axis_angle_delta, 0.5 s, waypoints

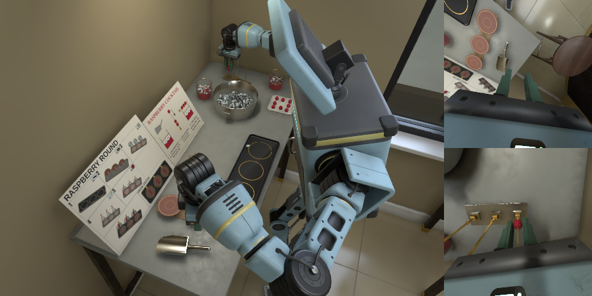R 330 -775 925, 1 2 -100, 91 -41 0, 19. L 415 332 1183, 0 0 -100, -1 100 0, 27. Base. Camera 353 790 1970, 0 -68 -74, -100 -2 1

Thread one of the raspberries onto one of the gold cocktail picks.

right position: 0.0 0.0 -0.2; rotation: 0.02 0.10 0.99 0.8; gripper: 3.4
left position: 0.0 0.0 0.0; rotation: -0.05 -0.30 -0.95 0.5
base: 0.0 0.0 0.0
